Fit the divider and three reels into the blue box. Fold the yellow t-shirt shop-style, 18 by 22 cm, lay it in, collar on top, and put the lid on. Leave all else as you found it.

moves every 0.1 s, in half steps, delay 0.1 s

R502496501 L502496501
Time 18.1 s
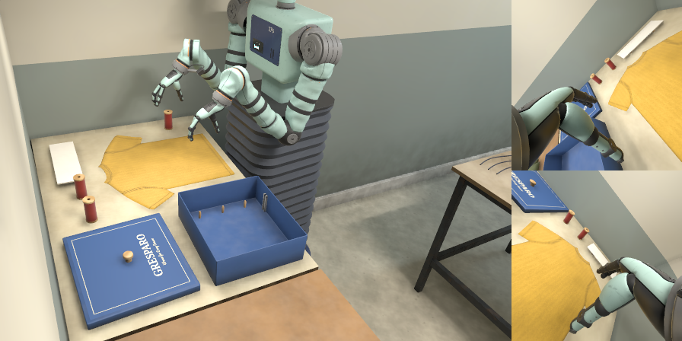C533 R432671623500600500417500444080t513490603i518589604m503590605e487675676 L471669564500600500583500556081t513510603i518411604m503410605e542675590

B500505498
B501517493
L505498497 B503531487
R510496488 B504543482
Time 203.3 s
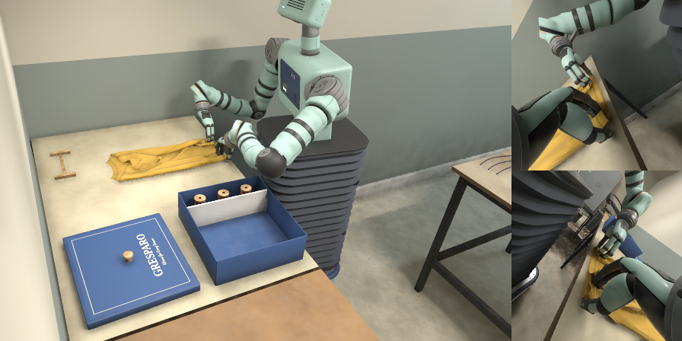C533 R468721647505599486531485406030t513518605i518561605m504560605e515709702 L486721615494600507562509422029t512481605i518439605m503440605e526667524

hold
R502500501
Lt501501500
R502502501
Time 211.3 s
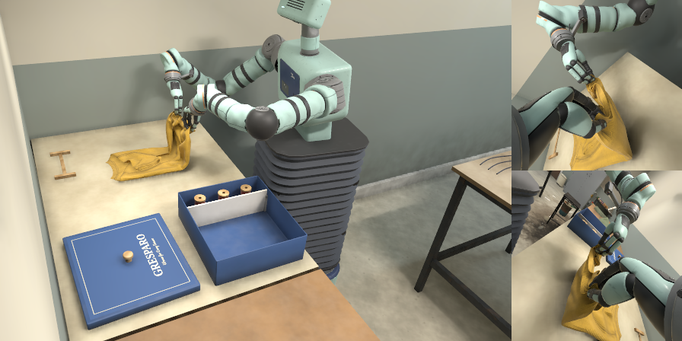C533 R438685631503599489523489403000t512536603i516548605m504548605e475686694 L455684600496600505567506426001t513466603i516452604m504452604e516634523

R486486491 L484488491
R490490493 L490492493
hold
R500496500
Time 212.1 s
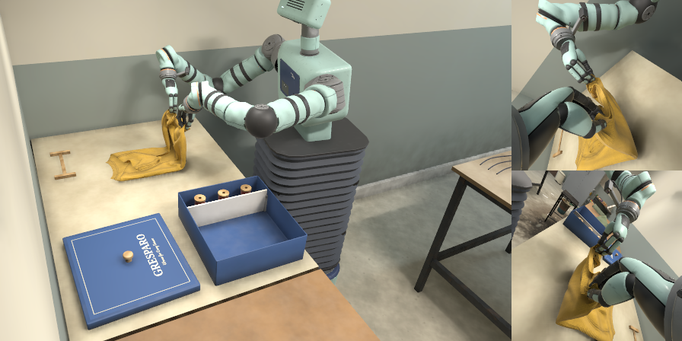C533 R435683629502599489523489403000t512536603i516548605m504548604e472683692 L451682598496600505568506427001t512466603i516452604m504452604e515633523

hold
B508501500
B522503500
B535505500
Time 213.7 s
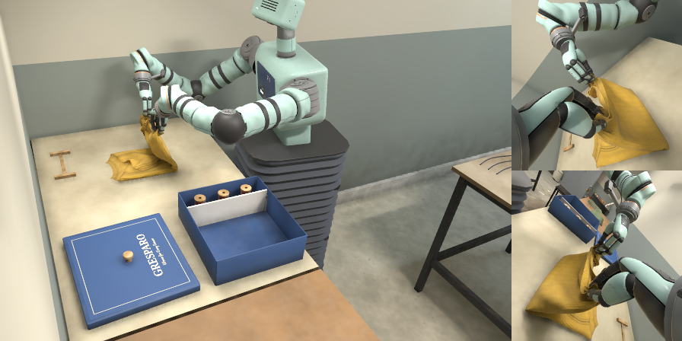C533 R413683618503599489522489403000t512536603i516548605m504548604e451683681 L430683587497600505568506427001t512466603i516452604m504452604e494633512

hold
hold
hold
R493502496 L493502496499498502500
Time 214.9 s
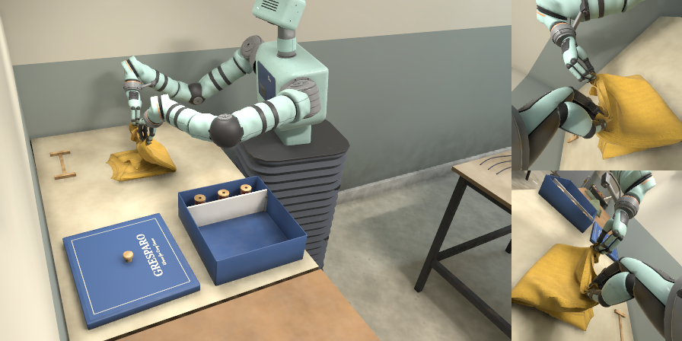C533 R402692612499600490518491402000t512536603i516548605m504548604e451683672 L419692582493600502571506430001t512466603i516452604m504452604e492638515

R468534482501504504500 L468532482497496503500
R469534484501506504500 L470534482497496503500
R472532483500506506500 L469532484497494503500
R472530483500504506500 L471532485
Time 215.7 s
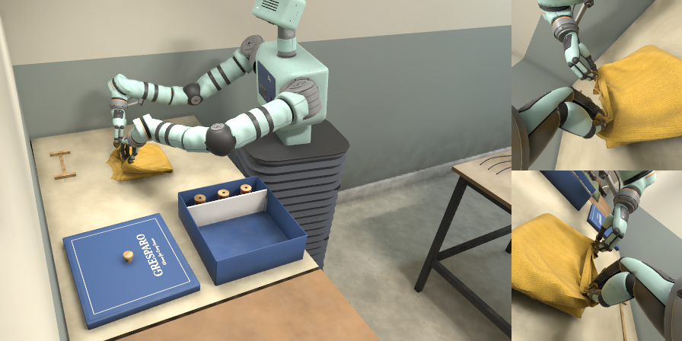C533 R389707605494599492514492401000t512536603i516548605m504548604e450679662 L405707574490599499575507434001t512466603i516452604m504452604e488649522

R481518492499504504500 L484520491499498504500
R483514493 L486516491
R488510492499502502500 L488512492497498501500
R495504496 L493504496
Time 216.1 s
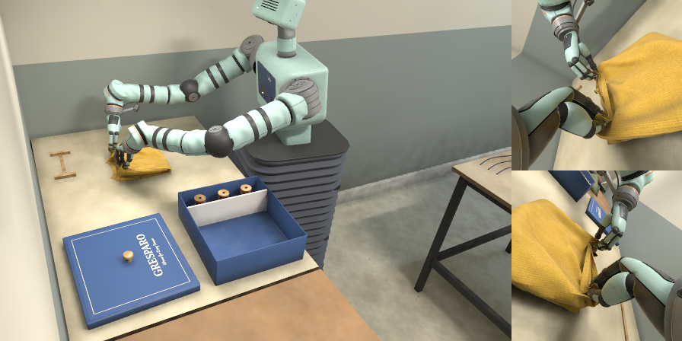C533 R384712603492599492512492401000t512536603i516548605m504548604e448675660 L401712572488599498576508435001t512466603i516452604m504452604e487653526

R500498500 L500498500
hold
hold
hold
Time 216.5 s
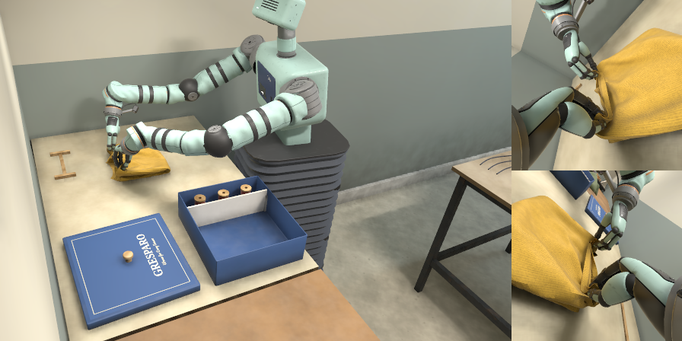C533 R383713602492599491511492401000t512536603i516548605m504548604e447673660 L400713571488599497576507435001t512466603i516452604m504452604e486653527

hold
L502496501
hold
L502494501
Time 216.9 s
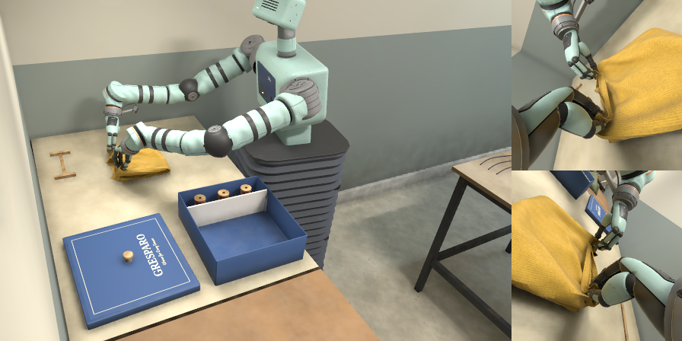C533 R383713602492599491511492401000t512536603i516548605m504548604e447673660 L400713571488599497576507435001t512466603i516452604m504452604e486653527

hold
hold
hold
R508496502 L508496502
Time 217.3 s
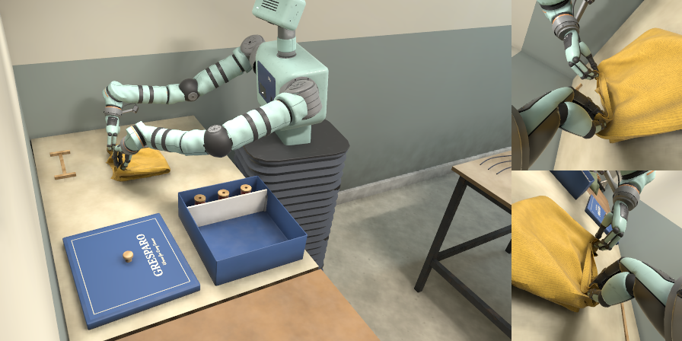C533 R383713602492599491511492401000t512536603i516548605m504548604e447673660 L399713571488599497576507435001t512466603i516452604m504452604e486653527

R511494504 L511496505
R513496506 L511498505
R513500506 L511500505
R511504505 L511502505
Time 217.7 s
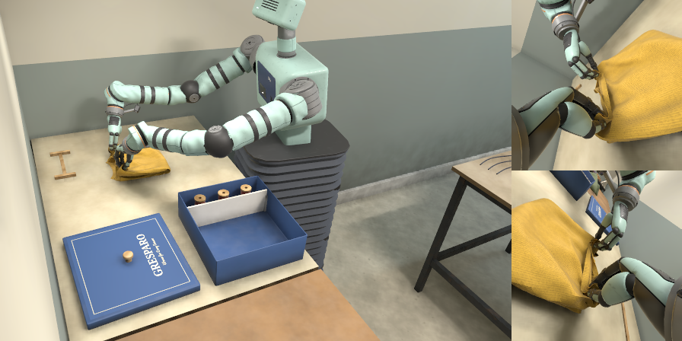C533 R385713603491599491511492401000t512536603i516548605m504548604e448675661 L401713572488599497576507435001t512466603i516452604m504452604e487653526

R507504504 L507504504
R506504502 L506504502
R504504501 L504504501
hold
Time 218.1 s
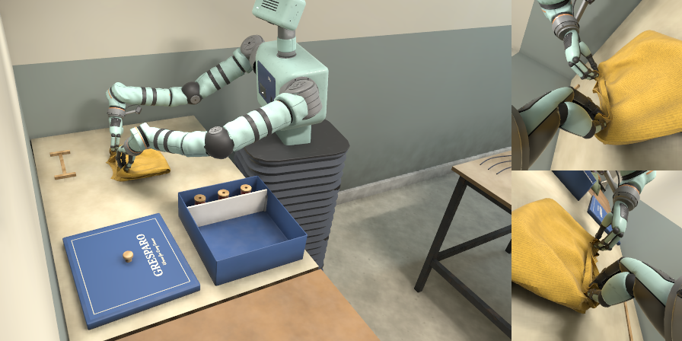C533 R386715603492599491511492401000t512536603i516548605m504548604e449677661 L402714572488599497576507435001t512466603i516452604m504452604e487654526

hold
hold
Rt503515494i501489496m500495498 Lt503486494i500511496m500503499
Rt502506497i501495498m500499499 Lt502494498i501505498m500501500
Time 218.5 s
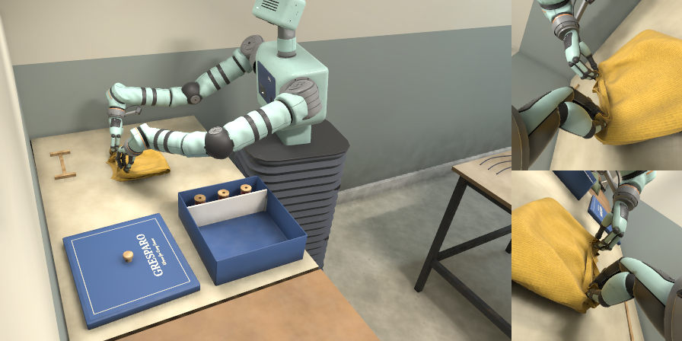C533 R386715603492599491511492401000t512536603i516548605m504548604e449677661 L402715572488599497576507435001t512466603i516452604m504452604e487654526

Rt500495500i501501500m500503500 Lt501504501i501499500m500498501
Rt500491501i500503500m500504500 Lt500507502i501497501m500497501
Rt500491502i500504501m500504501 Lt500507502i500497501
Ri500503501m500502501 Lt500505501
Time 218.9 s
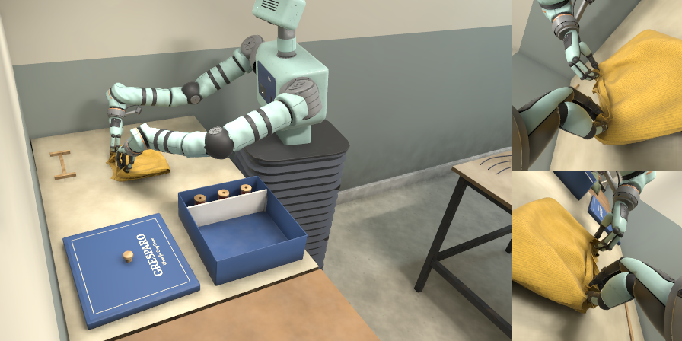C533 R386715603492599491511492401008t513530604i518550605m504551604e449677661 L402715572488599497576507435008t513470604i518450605m504449605e487654526

Rt500496500i500503500m500503500 Lt500504500i500497500m500497500
Rt500498500i500502500m500502500 L504496499
R501496503m500502500
hold
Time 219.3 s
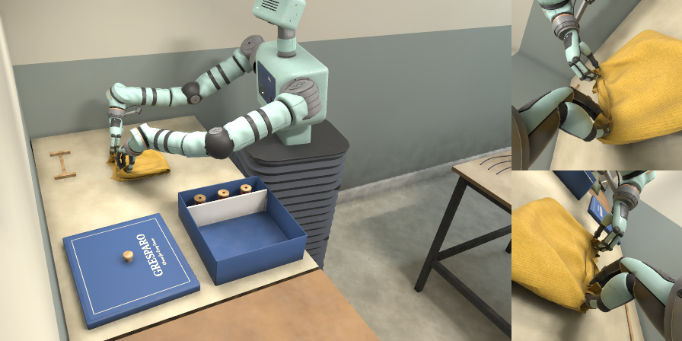C533 R386715603492599491511492401016t513525604i518553605m504553605e449677661 L402715572488599497576507435016t513475604i518447605m504447605e487654526

Rt500497500i500503500m500503500 Lt500503500i500497500m500497500
R503496503 L503496499
R503494503t500495500i500505500m500505500 L504494499t500505500i500495500m500495500
R501492503 L504492499
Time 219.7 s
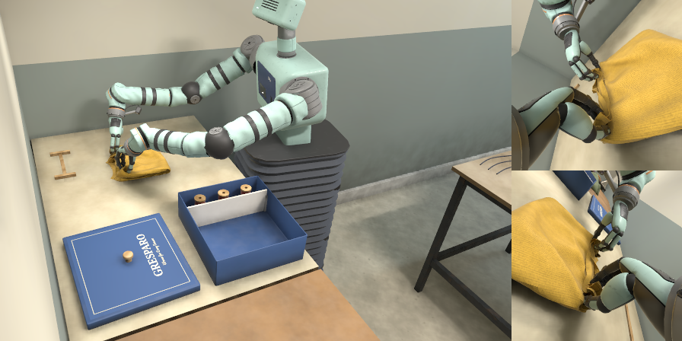C533 R385715604492599491511492401021t513523605i518556605m504556605e449677662 L402715572488599497576507435021t512477604i518444605m504444605e487654526

R501490503t500496500i500504500m500504500 L504490499t500504500i500496500m500496500
R503486503 L504486499
R504480501 L502480501
R504474501 L502474501
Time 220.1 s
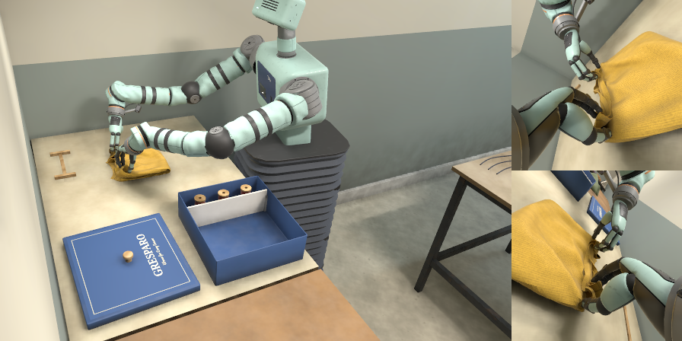C533 R385713604492599491511492401029t513519605i518560605m504560605e449677662 L402713572488599497576507435029t512481604i518440605m504440605e488653525

R504468501 L504470501
R506466502 L505466504
R508466500 L506466506
R512470502 L508468509
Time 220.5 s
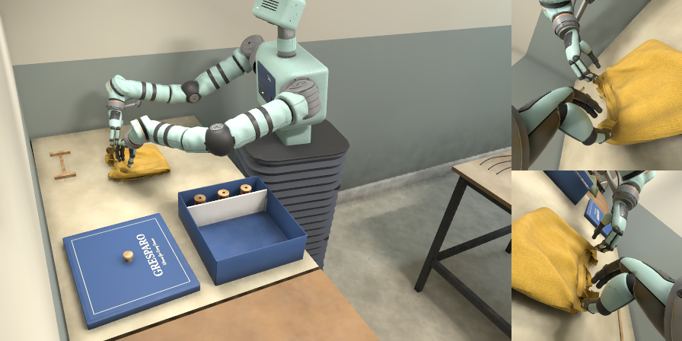C533 R386707604491599491511492401030t513518605i518561605m504561605e448676662 L403706572488599497576507435030t512482604i518439605m504439605e488650523

R514472502 L510472509e497482497
R516478503 L512478510e499484497
R514486502 L510484509e498492499
Le497498503
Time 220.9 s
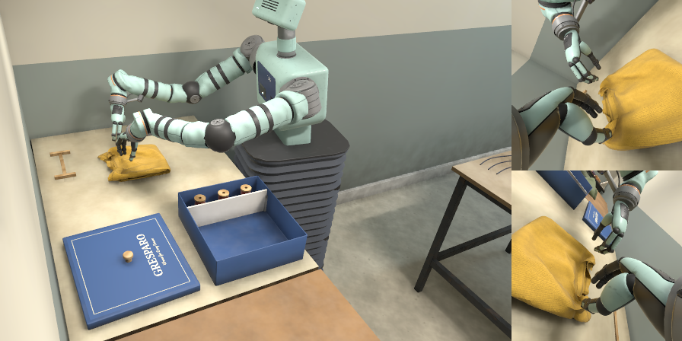C533 R388702604491599492511492401030t513518605i518561605m504561605e449678663 L404701574488599497576507435030t512482604i518439605m504439605e488646522

R504496501500500500500
R502494501
hold
hold
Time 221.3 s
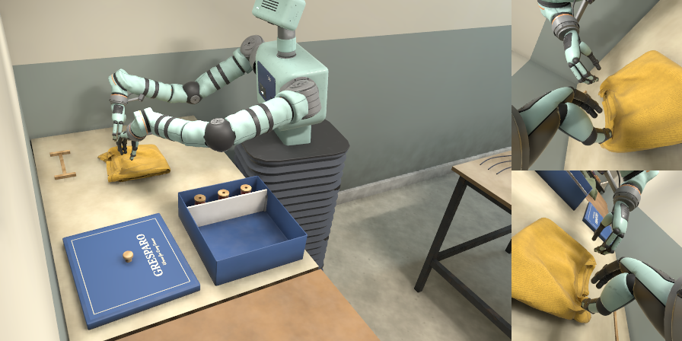C533 R389702604491599492511493401030t513518605i518561605m504561605e449678664 L404701574488599497576507435030t512482604i518439605m504439605e488645522

hold
R502496501
R500496500
hold
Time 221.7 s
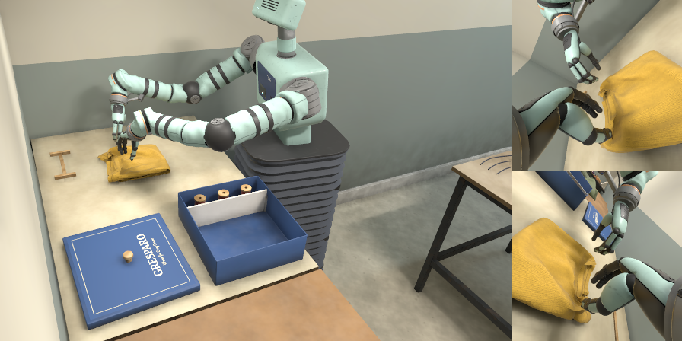C533 R389701604491599492511493401030t513518605i518561605m504561605e449678664 L404701574488599497576507435030t512482604i518439605m504439605e488645522

hold
R504496501
B499500500
B491499500
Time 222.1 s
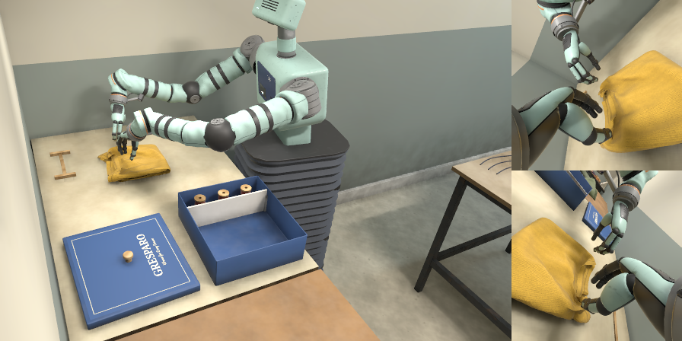C533 R388701604491599492511493401030t513518605i518561605m504561605e449678663 L404701574488599497576507435030t512482604i518439605m504439605e488645522

B477496500
B464494500
B454493500
B449493499
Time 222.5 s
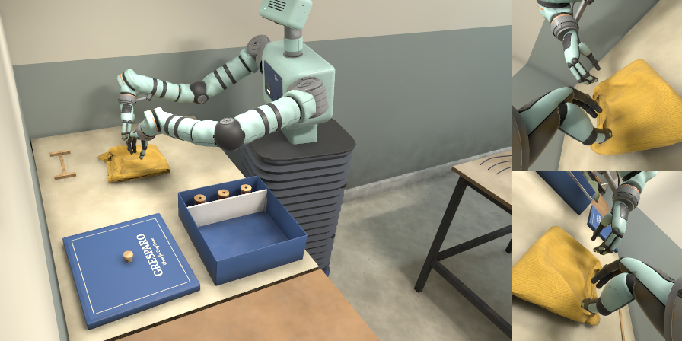C533 R398702609492599492511493401030t513518605i518561605m504561605e457678668 L414702580489599497576507435030t512482604i518439605m504439605e496645526

B452493499
B460494500
B473496500
B489498500
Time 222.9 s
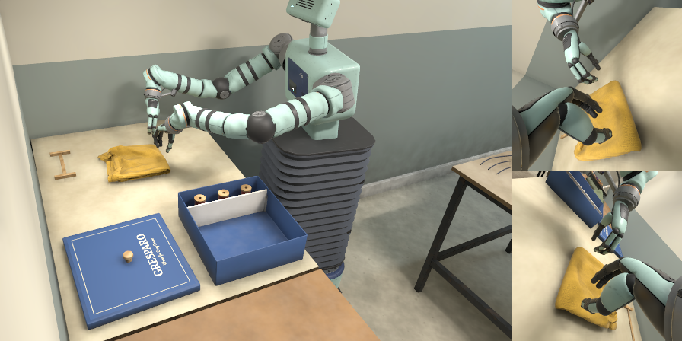C533 R418700620491599491511492401030t513518605i518561605m504561605e475677678 L434700590488599497576507435030t512482604i518439605m504439605e514645536

hold
hold
hold
hold
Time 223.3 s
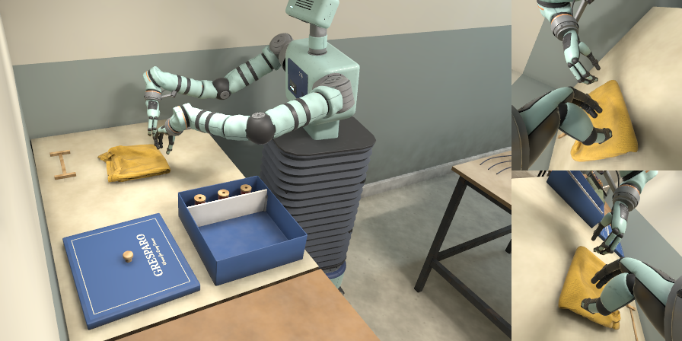C533 R417702619492599492511493401030t513518605i518561605m504561605e478677679 L433702590489599497576507435030t512482604i518439605m504439605e517645538

hold
hold
hold
hold
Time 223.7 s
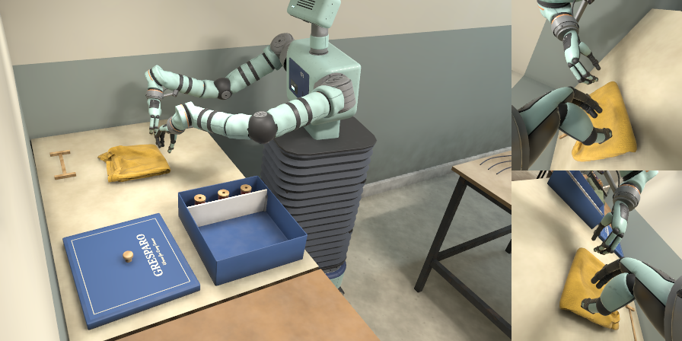C533 R418701620491599492511493401030t513518605i518561605m504561605e478678679 L434701590488599497576507435030t512482604i518439605m504439605e517645537

hold
hold
L508500502498498499500
L512510502497492497500e501514504
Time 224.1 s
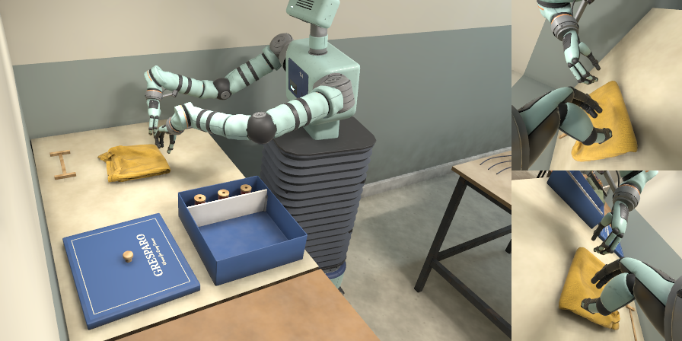C533 R418701620491599492511493401030t513518605i518561605m504561605e478678679 L434701590488599497576507435030t512482604i518439605m504439605e517645537

L518524502495486494500e503526503
L523534501494478494500e505532504
L523536499492468498500e507540504
L520528498492460504500e511544505
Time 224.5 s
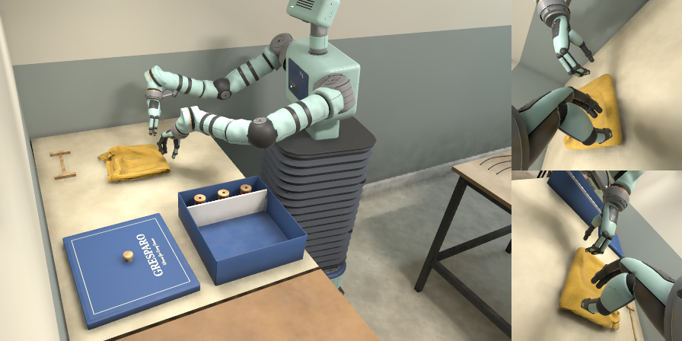C533 R418701620491599492511493401030t513518605i518561605m504561605e478678679 L437707590493599493583502444030t512482604i518439605m504439605e518649537

L513520498496454513500e513548506
L504506499501450523500
L498490499509448532500
L496476499513450540500e517546507
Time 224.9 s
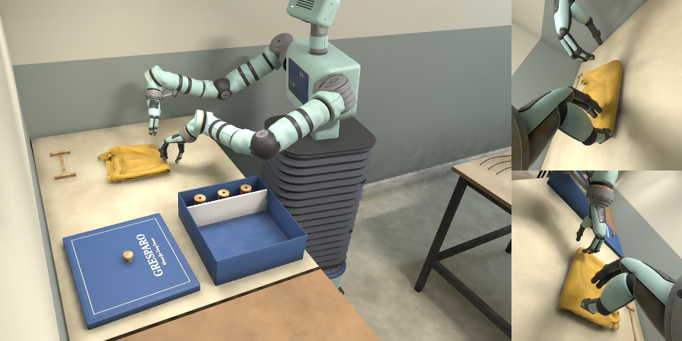C533 R418701620491599492511493401030t513518605i518561605m504561605e478678679 L439711589485598488597513480030t512482604i518439605m504439605e521659538

L496468499515458540500e515538507
L497466501516468536500e513530506
L500470500514478529500e511522505
L500480500507488517500e505512504
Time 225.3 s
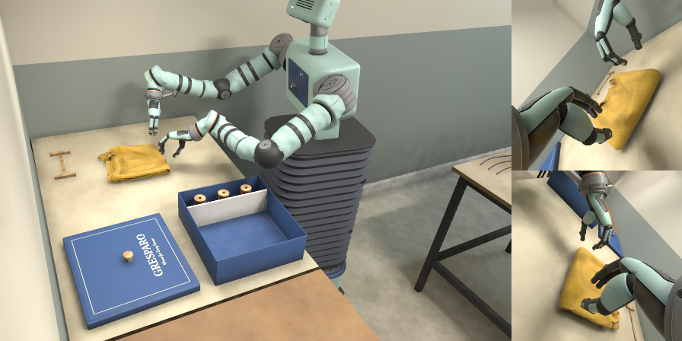C533 R418701620491599492511493401030t513518605i518561605m504561605e478678679 L437705589461592492591540511030t512482604i518439605m504439605e525668539

L502492501502496507500e501504504
hold
L502496501500500500500
L502498501
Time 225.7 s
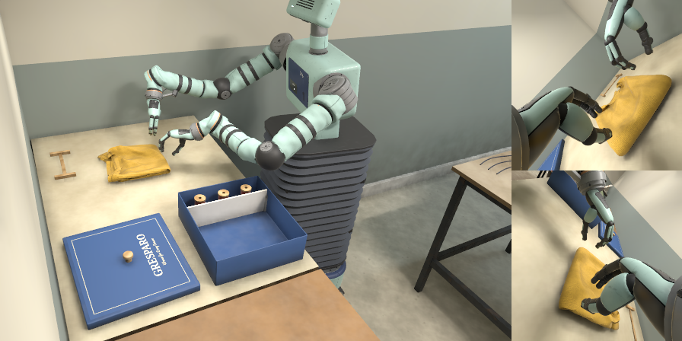C533 R418701620491599492511493401030t513518605i518561605m504561605e478677679 L437703589457590492588544516030t512482604i518439605m504439605e526669539

hold
R499502504502512501500
R493514510502536501500e511522518
R490526514497560501500e522540536
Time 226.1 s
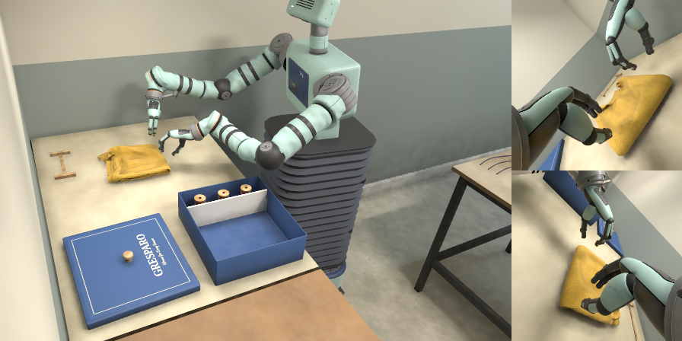C533 R417702620491599493503493400030t513518605i518561605m504561605e479678679 L437703589457590492589544516030t512482604i518439605m504439605e526670539

R490530514490576505500e535552549
R498520508476580511500e545558556
R516504497460568515500e553558558
R533490487453550515500e553548552
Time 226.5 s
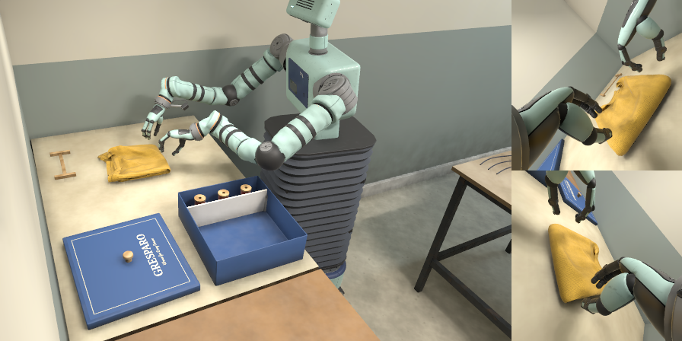C533 R415708622483598491456484412030t513518605i518561605m504561605e486689690 L437703589457590492589544516030t512482604i518439605m504439605e526670539

R539484483459530512500e542534540
R529486486472514508500e526518525
R514494494
hold
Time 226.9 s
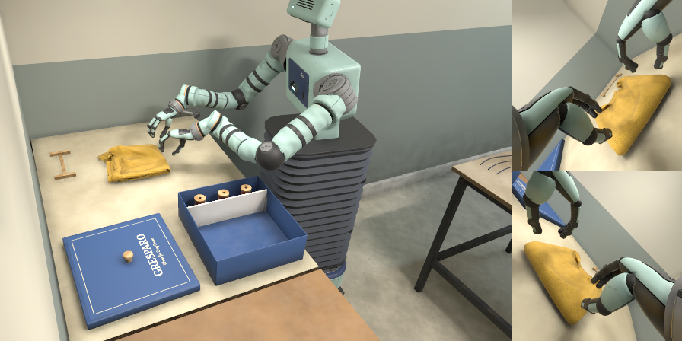C533 R421705618470590469438457435030t513518605i518561605m504561605e495697699 L437703589457590492589544516030t512482604i518439605m504439605e526670539

hold
L502496501
hold
R502502501498500499500 L502502501
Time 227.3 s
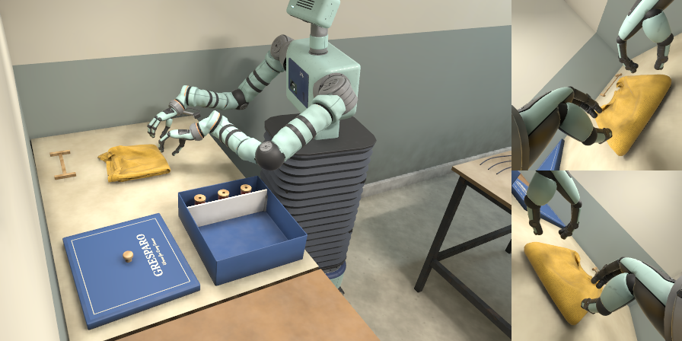C533 R421705618470590469438456435030t513518605i518561605m504561605e496697699 L437703589457590492589544516030t512482604i518439605m504439605e525670539

R501508498 L502510501
R501514498 L502518501
R502518501 L501524498
R502522501 L501526498
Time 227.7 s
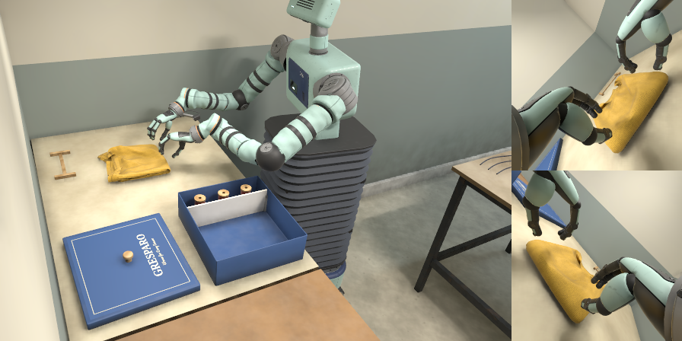C533 R421708618470590468438456435030t513518605i518561605m504561605e496698699 L437707589457590492589544516030t512482604i518439605m504439605e526671540

R500524500 L502528501
R500524500 L502528501
R502522501 L502526501e500506506
R502520501 L501522498e498504506
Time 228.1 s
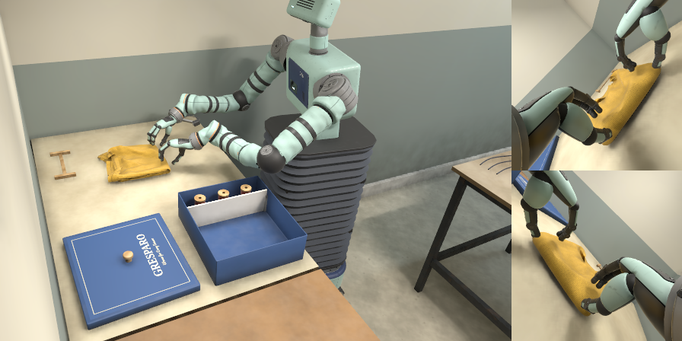C533 R421714618470590468438456435030t513518605i518561605m504561605e498699699 L436714589457590492589544516030t512482604i518439605m504439605e527674541

R501516498 L501518498e498506506
R499510497 L501514498e498504506
R498506499 L498508499
R500504500 L498504499
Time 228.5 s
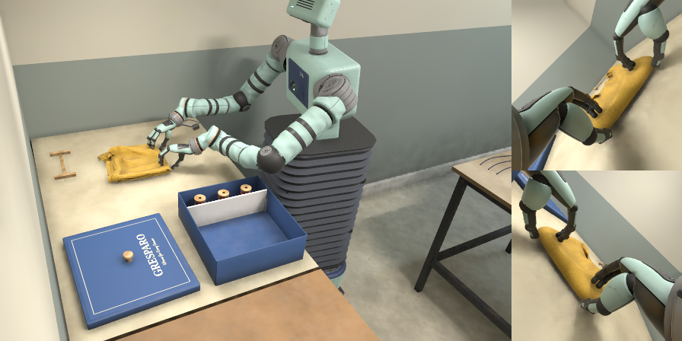C533 R420718618470590468438456435030t513518605i518561605m504561605e498699699 L436718588457590492589544516030t512482604i518439605m504439605e527675542

R500502500 L500502500
hold
hold
hold
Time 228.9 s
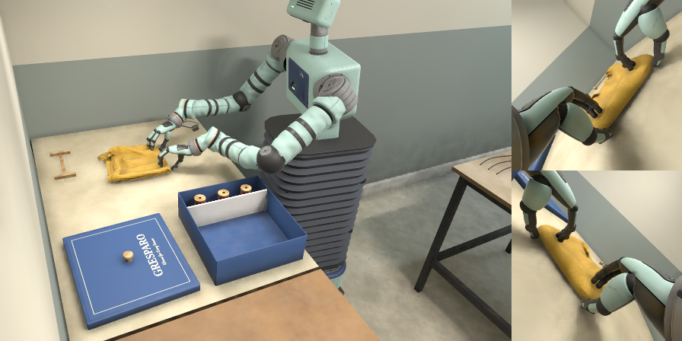C533 R420719617470590468438456435030t513518605i518561605m504561605e498699699 L435719588457590492589544516030t512482604i518439605m504439605e527675543

R502498501
L503498499
R503498499
R501500498 L502498501
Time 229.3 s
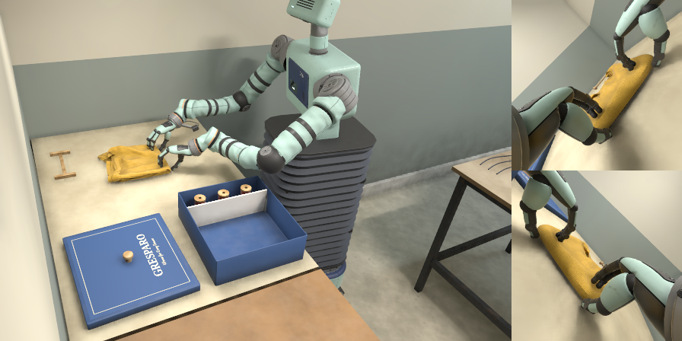C533 R420719617470590468438456435030t513518605i518561605m504561605e498699699 L436719588457590492589544516030t512482604i518439605m504439605e527675543

L500498500
hold
R502498501 L502498501
R502500501 L502498501
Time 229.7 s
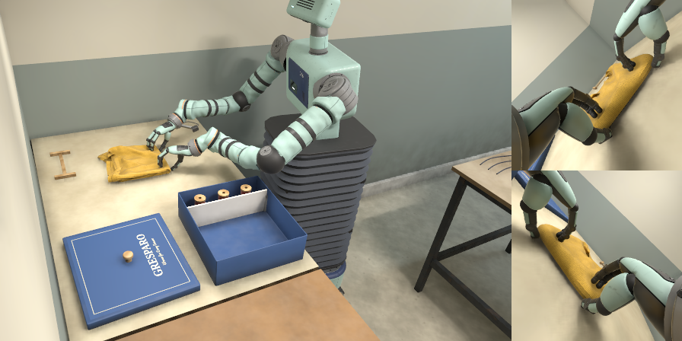C533 R420720617470590468438456435030t513518605i518561605m504561605e498699698 L435719588457590492589544516030t512482604i518439605m504439605e527675543

hold
R501500498t500499500 L500498500
L500500500
hold
